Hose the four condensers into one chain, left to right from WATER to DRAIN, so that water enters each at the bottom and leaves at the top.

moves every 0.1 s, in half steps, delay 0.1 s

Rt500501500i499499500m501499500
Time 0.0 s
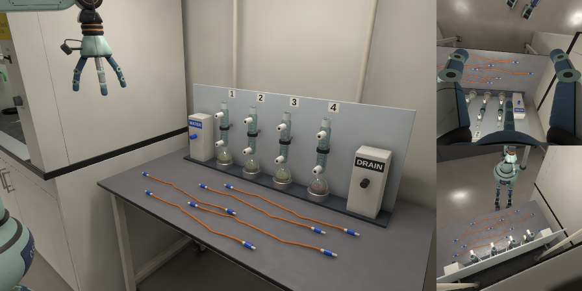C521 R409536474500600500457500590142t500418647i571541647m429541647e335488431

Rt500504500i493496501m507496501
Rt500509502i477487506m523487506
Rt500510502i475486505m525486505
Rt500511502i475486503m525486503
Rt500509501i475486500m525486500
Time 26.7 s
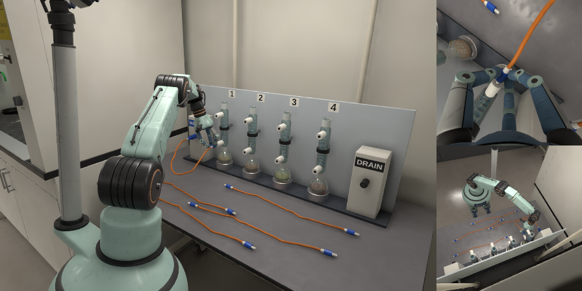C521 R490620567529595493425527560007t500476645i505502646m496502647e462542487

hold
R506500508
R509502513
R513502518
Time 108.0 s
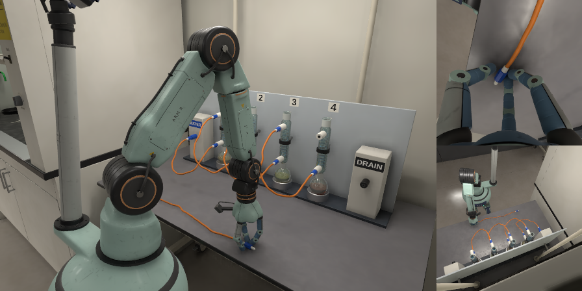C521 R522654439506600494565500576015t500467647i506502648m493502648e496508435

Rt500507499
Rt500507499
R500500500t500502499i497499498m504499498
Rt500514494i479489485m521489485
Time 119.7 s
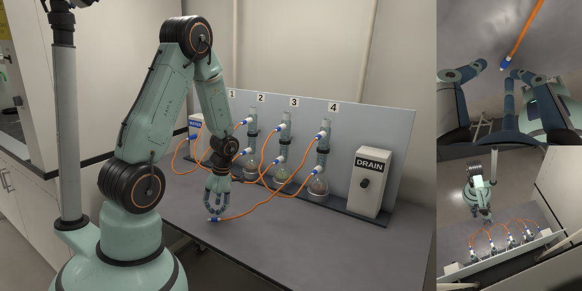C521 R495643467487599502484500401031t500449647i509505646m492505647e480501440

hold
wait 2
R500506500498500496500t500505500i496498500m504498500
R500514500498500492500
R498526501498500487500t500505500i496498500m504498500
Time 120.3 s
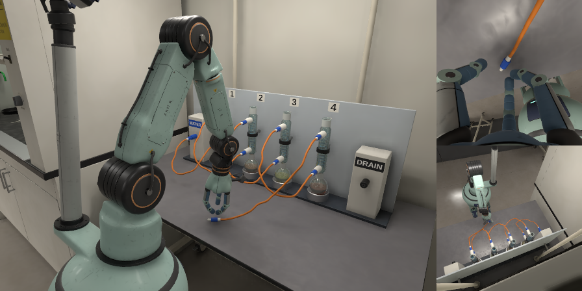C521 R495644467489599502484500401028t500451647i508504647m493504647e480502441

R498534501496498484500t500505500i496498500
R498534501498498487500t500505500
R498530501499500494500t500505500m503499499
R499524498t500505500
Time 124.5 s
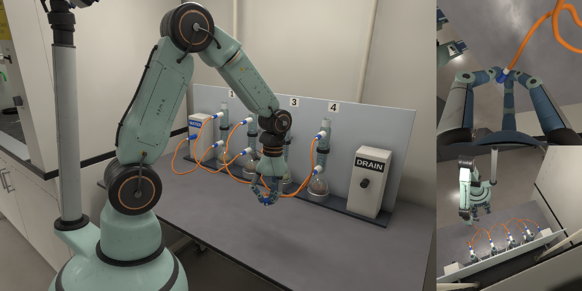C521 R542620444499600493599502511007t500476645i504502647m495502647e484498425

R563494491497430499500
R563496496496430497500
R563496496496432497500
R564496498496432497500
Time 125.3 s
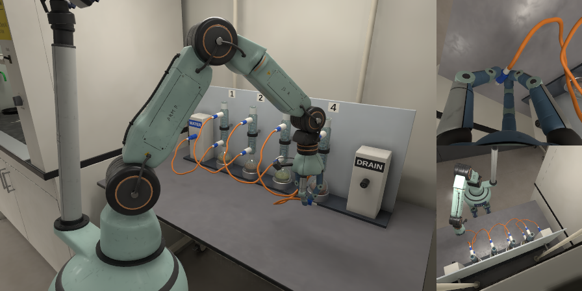C521 R570618443508599494540502592007t500476645i504502647m495502647e498506427

R562502507498430496500
R563502509498432496500
R564502513498430496500
R561502515500430496500
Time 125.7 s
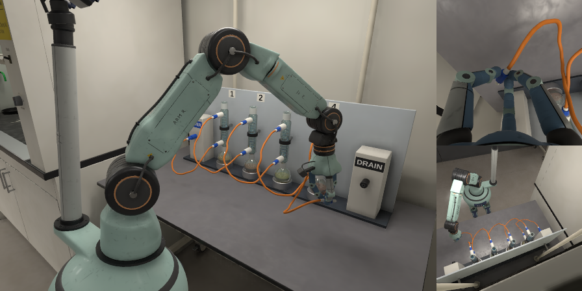C521 R584618445512599498489503599007t500476645i504502647m495502647e506512427

R562502516500430496500
R562502521501432497500
R567504527501434497500
R568506533501440497500
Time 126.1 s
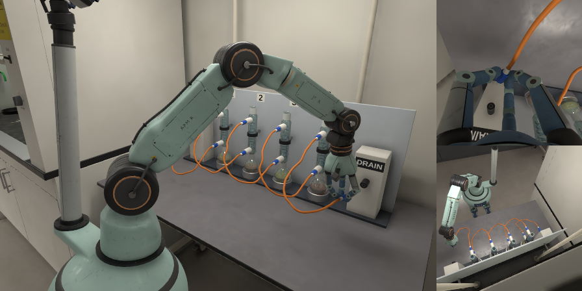C521 R597619449512599505441503580007t500476645i504502647m495502647e515521427

R561504537501458497500
R549502536501478497500
R535502530501492497500
R521502521
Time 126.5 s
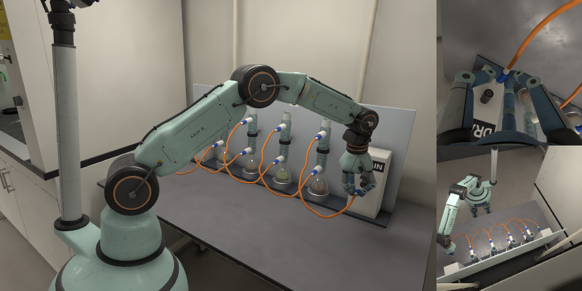C521 R610620457511599509422504562007t500476645i504502647m495502647e523532430

R510500511
hold
hold
hold
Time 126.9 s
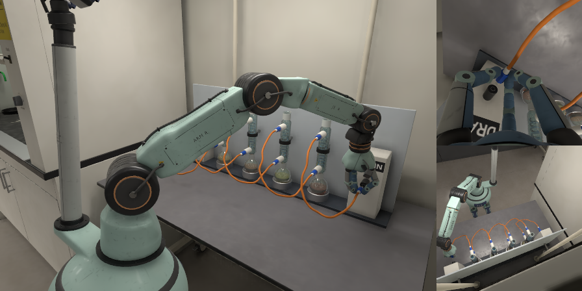C521 R612620459512599509422504562007t500476645i504502647m495502647e524534430

hold
hold
hold
R506498508
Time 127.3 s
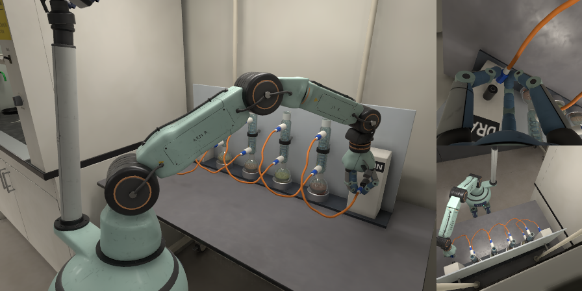C521 R612620459512599509422504562007t500476645i504502647m495502647e524534430

R512500514
R515502517500498500500
R515502517
R512498516
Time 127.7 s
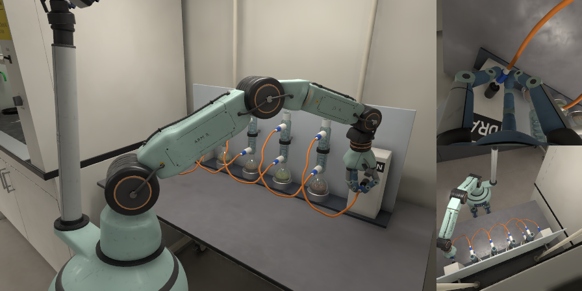C521 R614620462512599509421504562007t500476645i504502647m495502647e526539432

R508500512
R505500506
hold
hold
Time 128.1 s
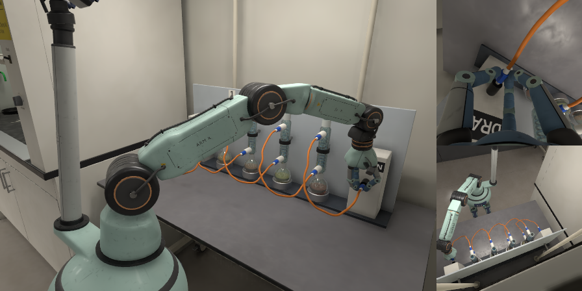C521 R615620463512599509421504562007t500476645i504502647m495502647e527541432

R504500509
R509500513
R511502517
R512502519
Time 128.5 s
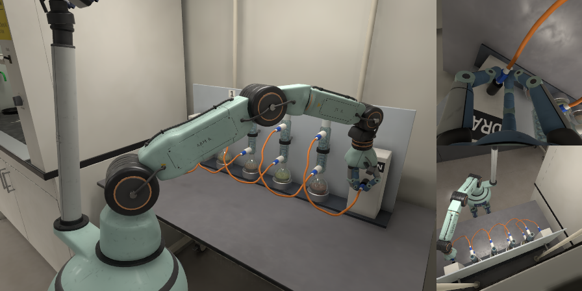C521 R616620464512599509421504562007t500476645i505502647m496502647e528543433

R512500521i458477450
R513502522t500534479m540477452
R512502523
hold
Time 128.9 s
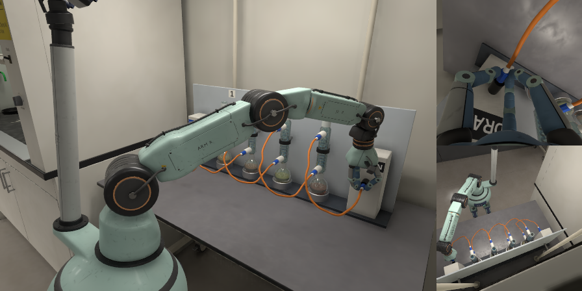C521 R617620465511599508422504562007t500476645i507501648m498502646e529546433

hold
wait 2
R507502523
Rm538477453
R506504526
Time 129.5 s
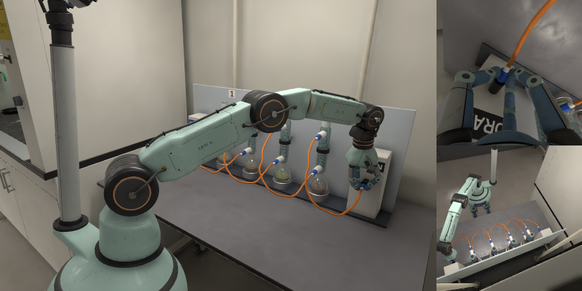C521 R617620465511599508422504563007t500476645i507501648m498502646e529546434

hold
hold
R504502512
R501502506
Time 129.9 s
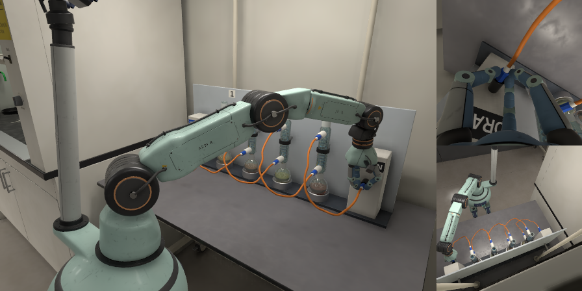C521 R617620466512599508422504563007t500476645i507501648m498501646e528546434

R497500499
R497500495
R497500495
hold
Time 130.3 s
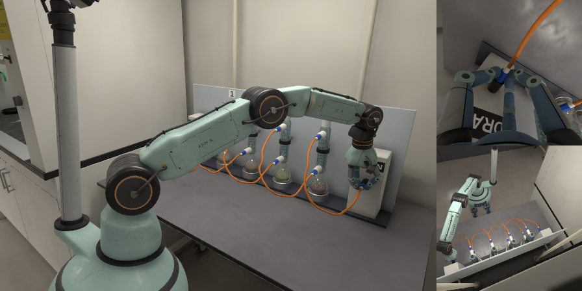C521 R617620466512599509422504562007t500476645i506502647m497502647e528543433

hold
Rt500498498i483492487m513493489
Rt500474500i503503499m495503500
Rt500474501
Rt500470500
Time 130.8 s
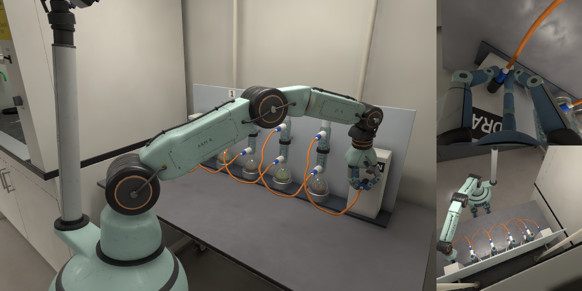C521 R617620465512599509421504561019t500462645i507502646m494502646e528543433

Rt500487500
Rt500499500m498501500
Rt500506501m498501500
Rt500506501
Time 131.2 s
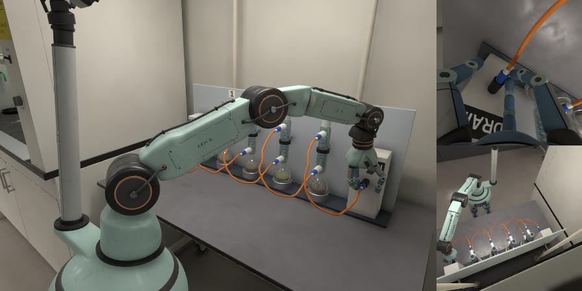C521 R617620465512599509421504561034t500446645i509504646m491505647e528543433

Rm500499500
Rm501499500
hold
hold
R493492495t500508500i528516500m473516500
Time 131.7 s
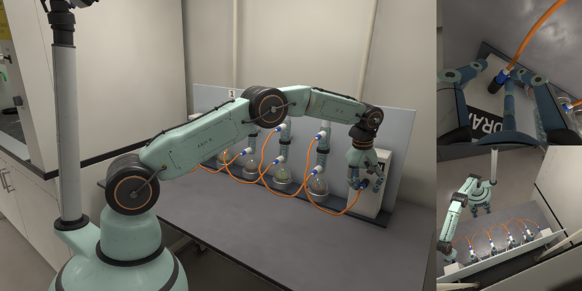C521 R617620465512599509421504561031t500450646i509504646m491505647e528543433

R487482487t500500501i535521500m466520500
R475468472t500498500
R462456459
R450446444499500503500
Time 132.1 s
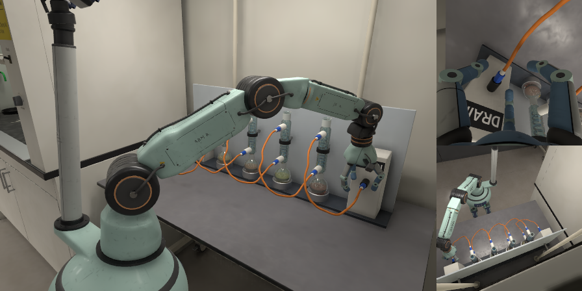C521 R611613459512599509421504561081t500450647i541524647m459524647e522532430

R444444432496500506500i502501500
R441444426495500507500
R444448427495500507500
R447454435496500506500
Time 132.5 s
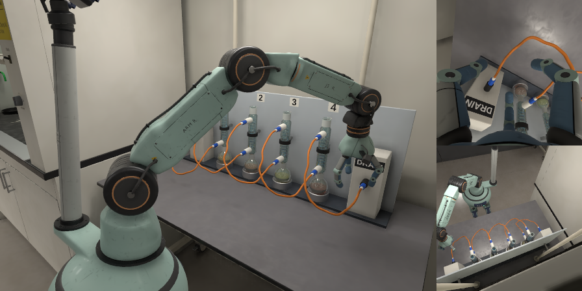C521 R599602444509599507421503561084t500450646i543525647m457525647e511516423

R455460442496500506500
R469472460
R481484476
R492492488498500501500
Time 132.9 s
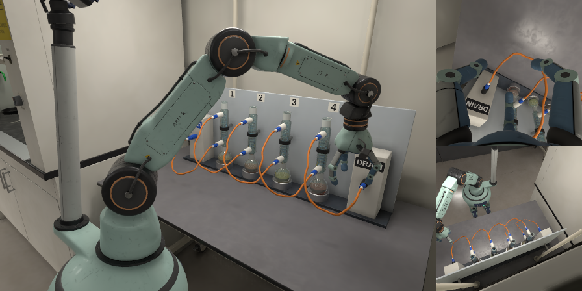C521 R591595434506600506421502561084t500450646i543525647m457525647e505509420

hold
hold
hold
hold
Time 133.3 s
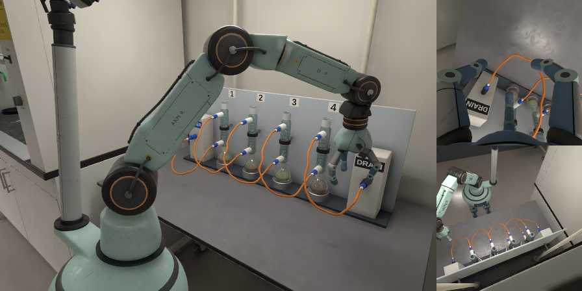C521 R591595434506600505421502561084t500450646i543525647m457525647e504509419

hold
hold
hold
hold
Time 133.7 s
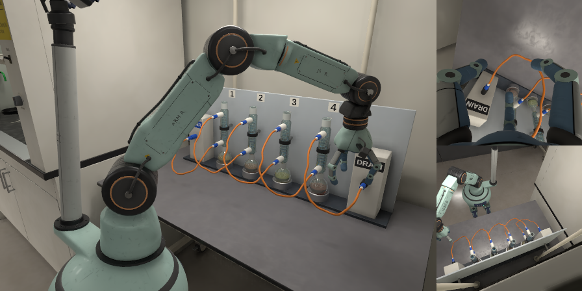C521 R591595434506600505421502561084t500450646i543525647m457525647e505509419

hold
hold
hold
hold
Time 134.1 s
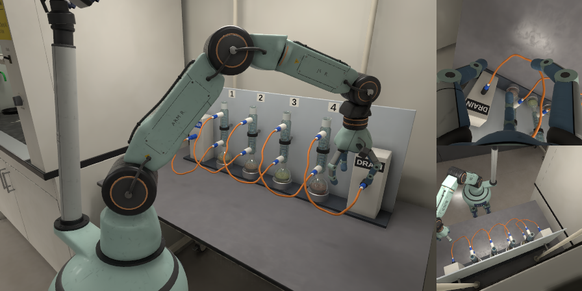C521 R591595434506600505421502561084t500450646i543525647m457525647e505509419

done
